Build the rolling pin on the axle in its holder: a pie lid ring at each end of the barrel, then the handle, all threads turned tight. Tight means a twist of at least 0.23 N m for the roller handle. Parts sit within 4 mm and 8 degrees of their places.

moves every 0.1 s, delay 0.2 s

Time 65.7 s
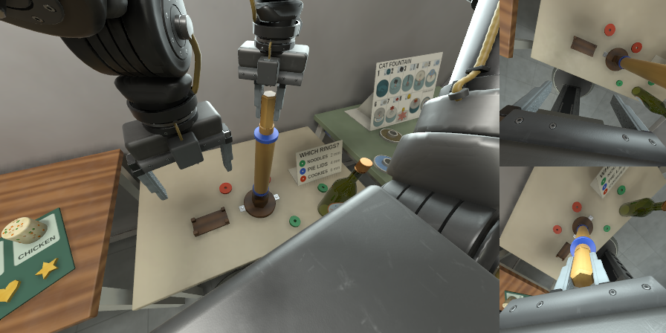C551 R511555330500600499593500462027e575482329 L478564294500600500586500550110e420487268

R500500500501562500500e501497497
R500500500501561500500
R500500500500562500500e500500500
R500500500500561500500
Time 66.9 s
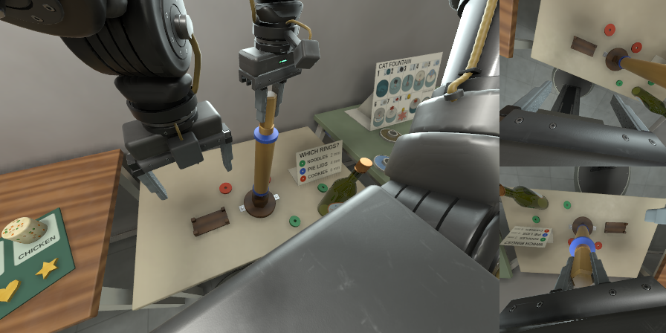C551 R511555330500600500419500441027e574486333 L478564294500600500586500550110e420487268

R500500499
hold
R500501500500487500500e502492491
R500500500500464500500e504484482
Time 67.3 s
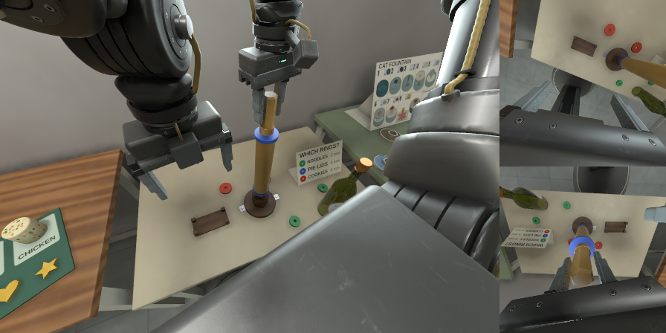C551 R511555330500600500419500442040e574487334 L478564294500600500586500550110e420487268

R500499499500445500500
R500499499500437500500e502492491
R500500500500436500500
R500500501500436500500
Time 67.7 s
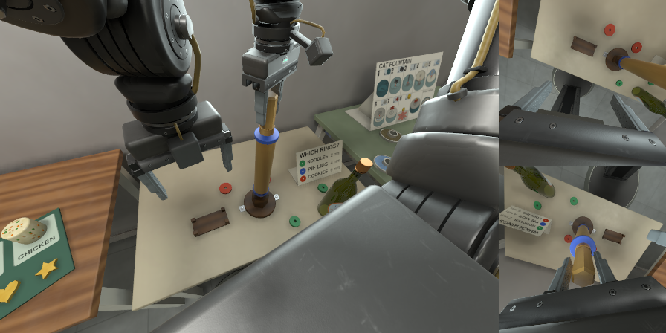C551 R511555330500600500448500415040e575483330 L478564294500600500586500550110e420487268

R500500500500436500500e501498497
R500500499500436500500
R500500499500436500500
R500500500500435500500e501498497
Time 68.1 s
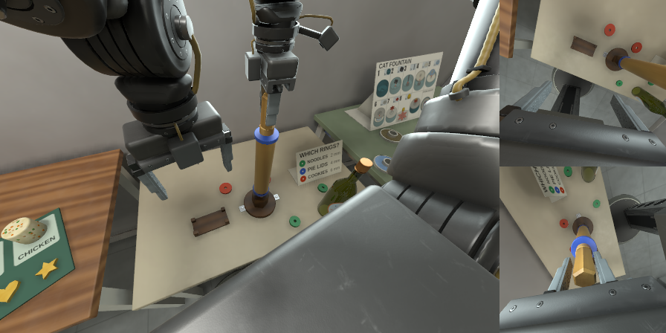C551 R511555330500600500531500405040e575482328 L478564294500600500586500550110e420487268

R500500501500436500500
R500499500500436500500
R500499499500435500500e500497497
R500500500499436500500
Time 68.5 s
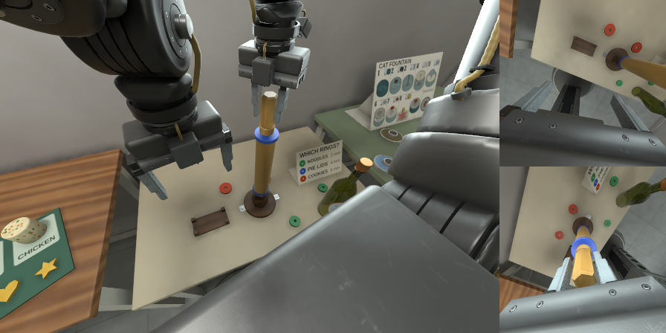C551 R511555330500600500592500461040e575481327 L478564294500600500586500550110e420487268

R500500500500436500500e501497496
R500500500500436501500
R500500500500436501500
R500500500500436500500
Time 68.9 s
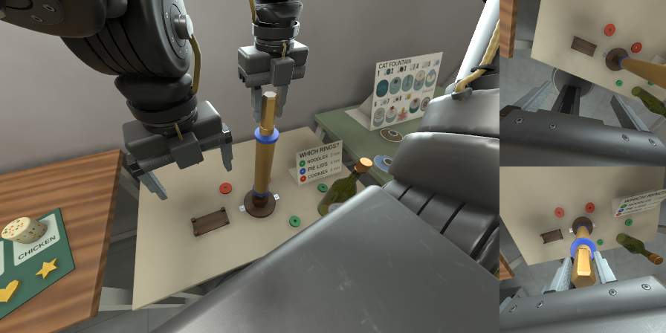C551 R511555330500600500589500545040e575480327 L478564294500600500586500550110e420487268

R500500500500435500500
R499500500500435500500
R499500500500435500500e500498498
R500500500500436500500
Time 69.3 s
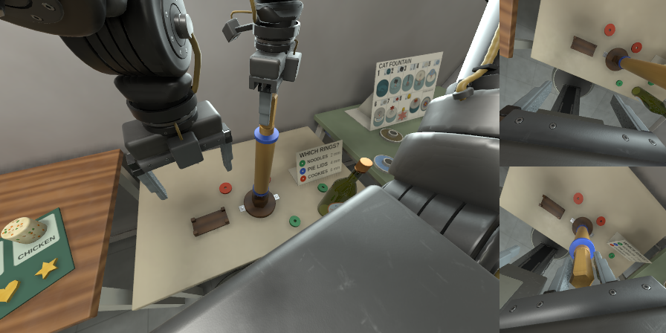C551 R511555330500600500524500597040e575480327 L478564294500600500586500550110e420487268

R500499499500435500500
R500500499499436500500e500498497
R500500500500448500500
R500500500500468500500
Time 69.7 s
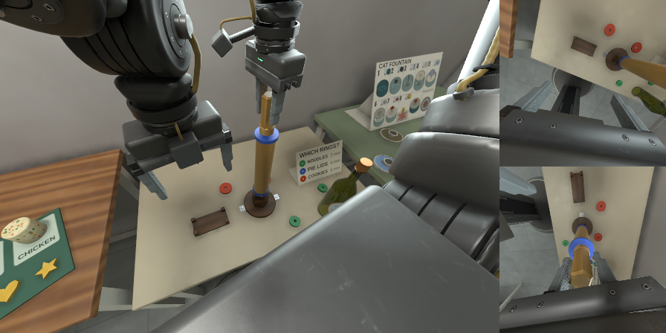C551 R511555330500600500441500581040e575480326 L478564294500600500586500550110e420487268

R500499500500486500460
hold
R500500500500499500500
hold
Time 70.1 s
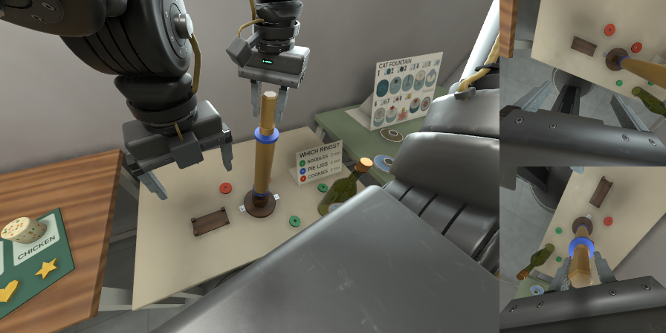C551 R511555330500600500409500542038e575479325 L478564294500600500586500550110e420487268

hold
hold
R500500500500524500500
R500500500500548500500e500501502
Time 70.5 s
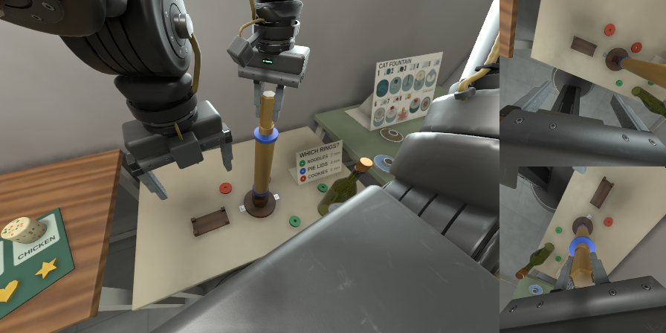C551 R511555330500600500409500541027e575479325 L478564294500600500586500550110e420487268

R500500500500562500500
R500500500500565500500
R500500500500564500500e500502502
R500500500500564500500
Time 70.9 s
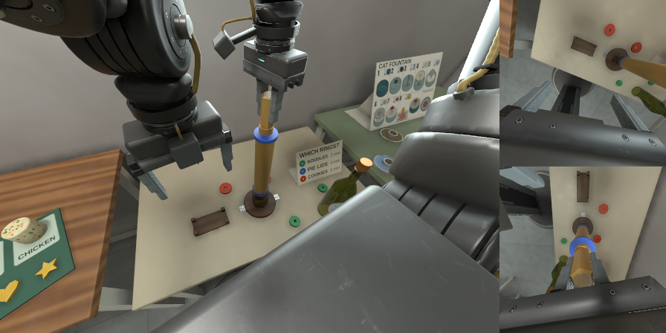C551 R511555330500600500449500586027e575480326 L478564294500600500586500550110e420487268

R499500500500564500500
R499500500500565500500e499501502
R499500500500565500500
R500500500500565500500
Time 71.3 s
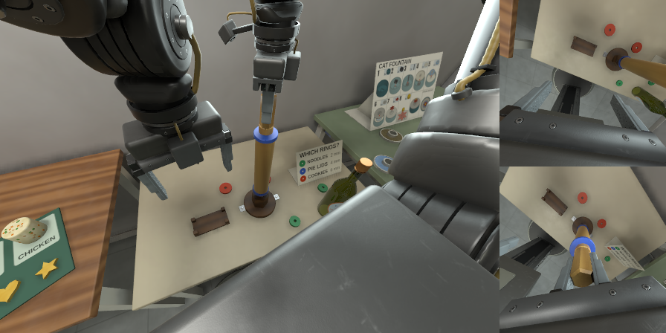C551 R511555330500600500532500595027e575481327 L478564294500600500586500550110e420487268

R500500499501565500500e501502502
R500500500500564500500
R500500500500564500500e500501500
R500500500500564500500
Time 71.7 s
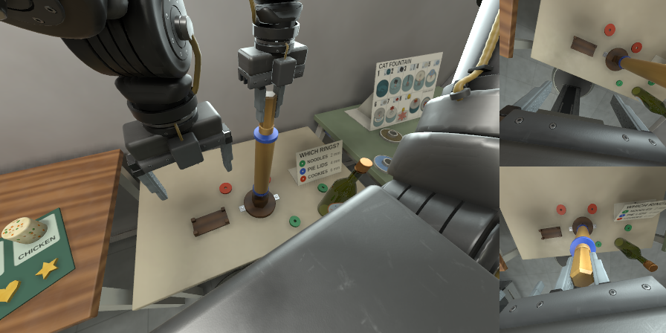C551 R511555330500600500593500536027e575481328 L478564294500600500586500550110e420487268

R500500500501565500500
R500500500501565500500e499502502
R500500500500566500500
R500500500500565500500e500501501
